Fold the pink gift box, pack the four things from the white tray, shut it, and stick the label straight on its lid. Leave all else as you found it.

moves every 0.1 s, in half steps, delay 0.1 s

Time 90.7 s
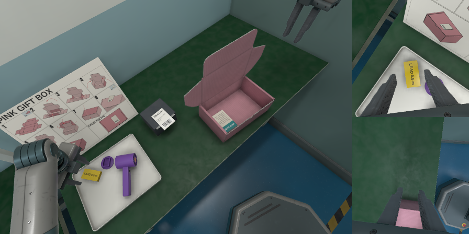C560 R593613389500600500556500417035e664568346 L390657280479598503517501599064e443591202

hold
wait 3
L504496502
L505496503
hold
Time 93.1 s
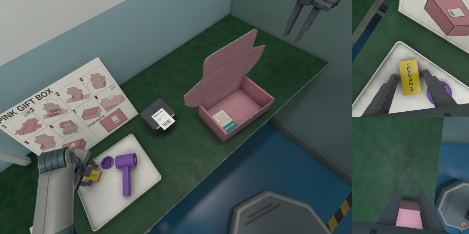C560 R593613389500600500556500417035e664568346 L390671281478597505518500598058e443597201

L503496499500500500497
hold
L501496498500500500497
hold
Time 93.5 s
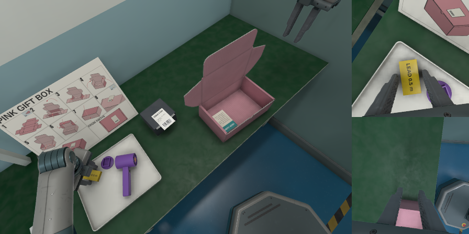C560 R593613389500600500556500417035e664568346 L390671281478597504518500598052e443597201

L503496499500500500497
hold
L503496499500500500497
hold
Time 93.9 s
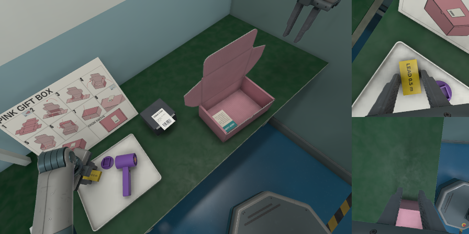C560 R593613389500600500556500417035e664568346 L390671281478597504518500598046e443597201

L503498499500500500497
hold
L503498499499500502497
hold
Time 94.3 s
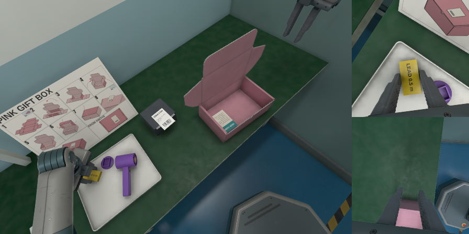C560 R593613389500600500556500417035e664568346 L390671281478597504518500598040e443597201

L503496499500500500497
hold
L503494499
L503486499
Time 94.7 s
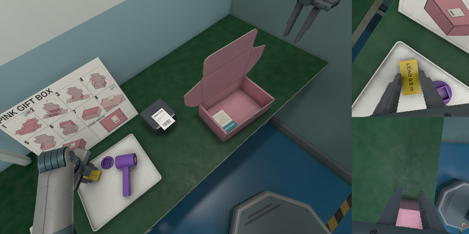C560 R593613389500600500556500417035e664568346 L391671281478597504518500598039e443597202

L501470498
L503444499e499476506
L503424499
L503436499
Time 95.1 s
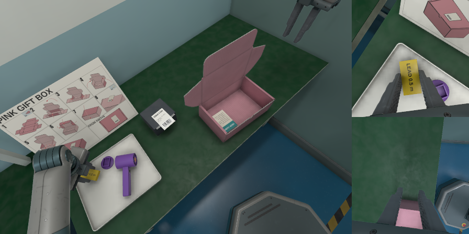C560 R593613389500600500556500417035e664568346 L390664281478597504518500598039e443594201

L503460499
hold
hold
hold
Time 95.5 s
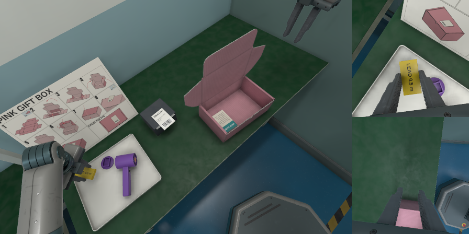C560 R593613389500600500556500417035e664568346 L390660281478597504518500598039e442593201

hold
L498462499
L500428500500504500500
L525394509500510500500
L561388517500518500500
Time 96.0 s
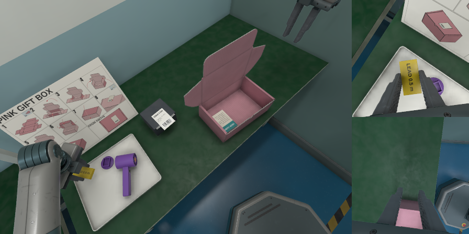C560 R593613389500600500556500417035e664568346 L390654281478597505519500598039e442590201

L608414527499526502500e500470491
L644450532499530502500e499480488
L667480536500532500500e499492493
L678492537501534498500e500496500
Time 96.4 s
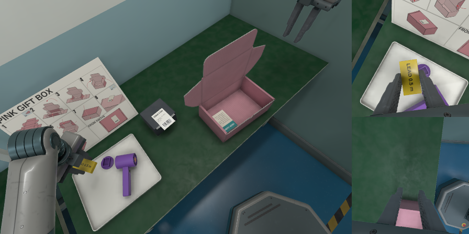C560 R593613389500600500556500417035e664568346 L407641286478597507532500595039e442586198

L682496537499534497500
L684498538499536497500
L684498538499536497500
L684498538499534497500e508494557
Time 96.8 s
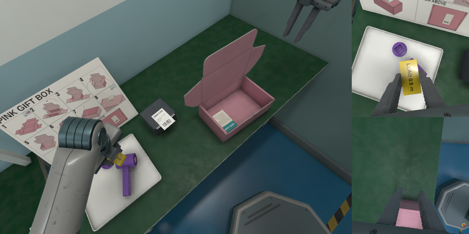C560 R593613389500600500556500417035e664568346 L435640293480597512550500587039e443586201

L684498538499534497500
L684496538499534497500
L684496538499536497500
L683496540499536497500
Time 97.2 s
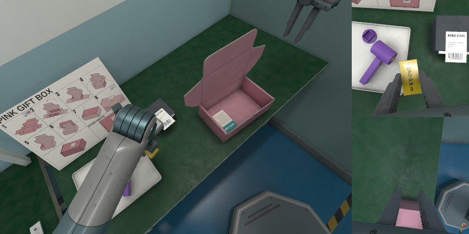C560 R593613389500600500556500417035e663568346 L464640299482597515565500576039e445584212

L680500545499534497500e532488613
L675502556501530498500
L663504577501522498500
L652508598500514500500
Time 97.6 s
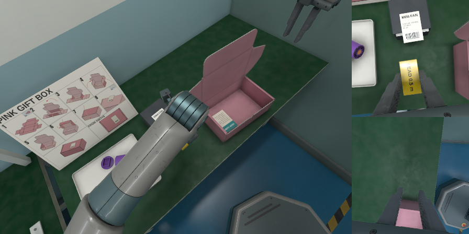C560 R593613389500600500556500417035e664568346 L492640307486597518578500563039e451582232

L640510615500508500500
L634510622500506500500e596498650
L630512625e606500641
L629510624503504499500e613502632
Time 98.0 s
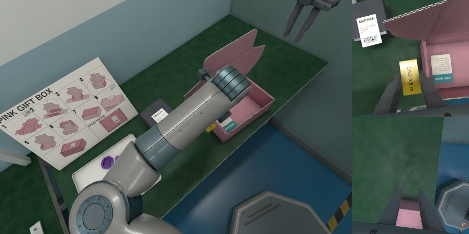C560 R593614390500600500556500417035e664568346 L515642326486597518581501558039e466582257

L629512627503504499500e625504627
L625512622503506499500
L608510606
L584506584
